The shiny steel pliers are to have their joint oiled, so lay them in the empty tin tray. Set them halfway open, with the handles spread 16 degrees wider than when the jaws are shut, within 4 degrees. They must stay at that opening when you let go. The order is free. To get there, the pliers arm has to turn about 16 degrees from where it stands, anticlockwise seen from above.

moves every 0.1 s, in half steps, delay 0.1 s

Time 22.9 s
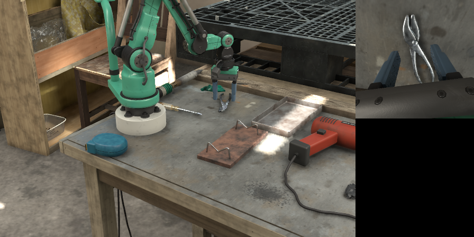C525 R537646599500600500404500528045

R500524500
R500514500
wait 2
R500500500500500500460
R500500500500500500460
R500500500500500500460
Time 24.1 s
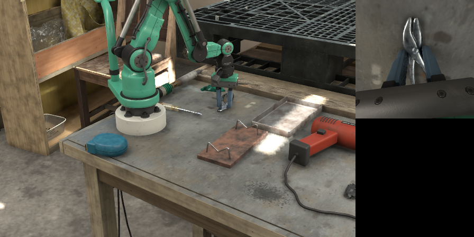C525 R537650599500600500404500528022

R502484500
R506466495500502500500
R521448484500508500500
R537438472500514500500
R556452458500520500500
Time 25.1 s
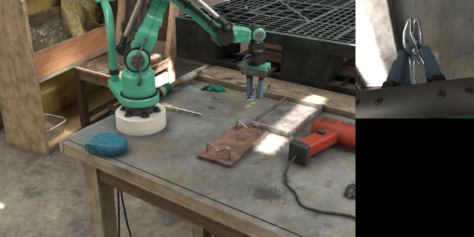C525 R562636580500600500417500556021

R575512446500526500500
R564522454500522498500
R545528467500516498500
R524528482500510498500
R509518493
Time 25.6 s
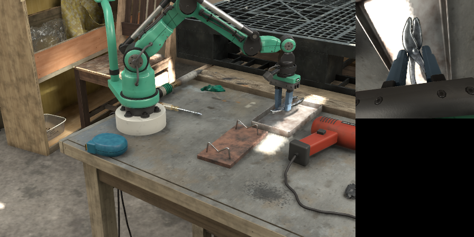C525 R577642569500600500429500571021

hold
hold
hold
R500512502
R500526502
R500526500
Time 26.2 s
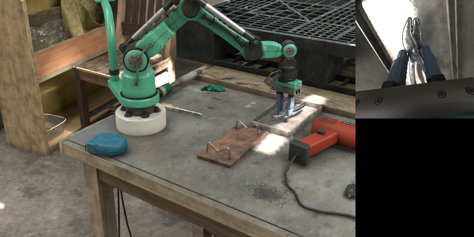C525 R577645569500600500429500571021

R498522500
R500514500
R500510500500500500510
hold
hold
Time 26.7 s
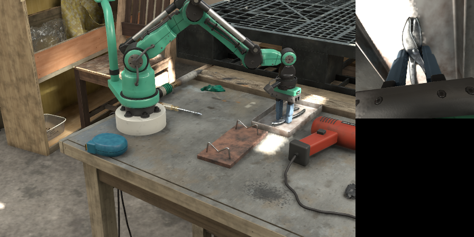C525 R577649569500600500429501571021

hold
hold
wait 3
R500486500
R504474504500500500468
R522476518491496491500
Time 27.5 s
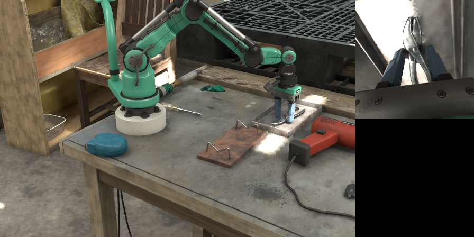C525 R577646569500600500429500571031

R541484534482494482500
R550492541480494478500
R548498540480492478500
R533504527486494483500
R518508516493498491500
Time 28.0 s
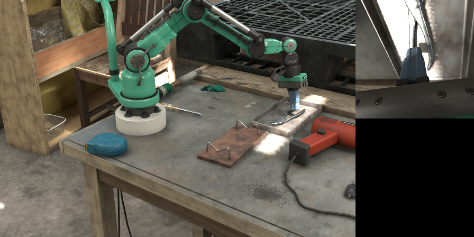C525 R588645579519597483427525564000

R503512510
R495512509
R493512507
R492512505502500502500
R494508505509500511500
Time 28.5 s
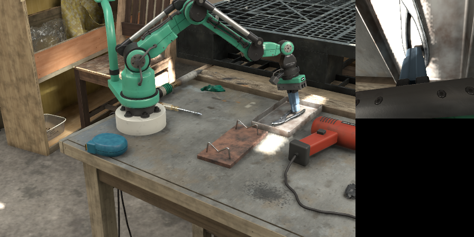C525 R587647581519597484428525564000

R496506502518500520510
R498504500522500524500
R498504500522500524514
R500502500514498517500
hold
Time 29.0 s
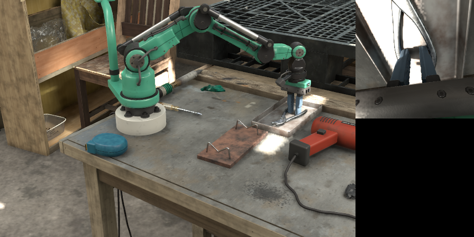C525 R587649581500600500425500566014

R500500500500500500500
R500500500500500498504
R500500500500500500500
hold
hold
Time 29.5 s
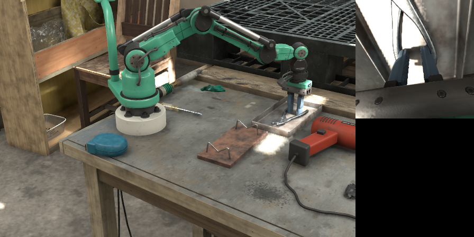C525 R587649581500600500425500566018

R500500500500500500495
hold
hold
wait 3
R500490500
R500472500
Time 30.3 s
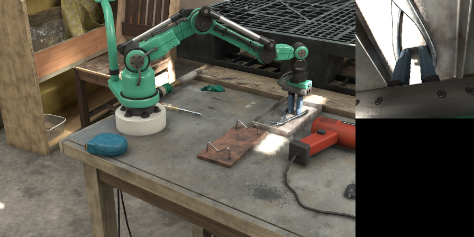C525 R587648581500600500425500566013

R500450500500500500531
R500428500
R500426500500500500540
R500444500500500500540
R500468500500500500537
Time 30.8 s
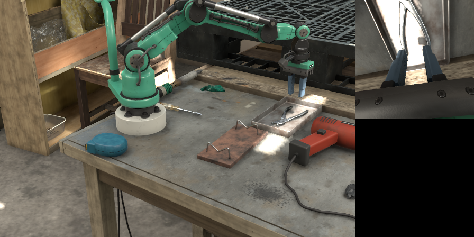C525 R587632581500600500425500566045

R500486500
hold
hold
hold
hold
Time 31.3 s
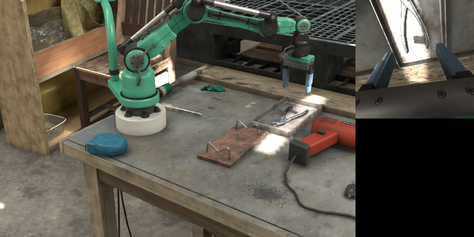C525 R587630581500600500425500566060

hold
hold
hold
hold
hold
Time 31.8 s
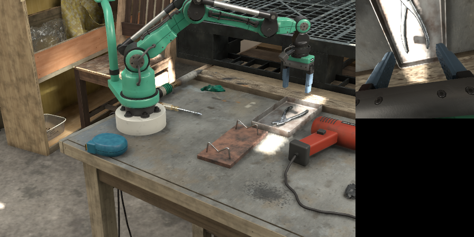C525 R587630581500600500425500566060

done
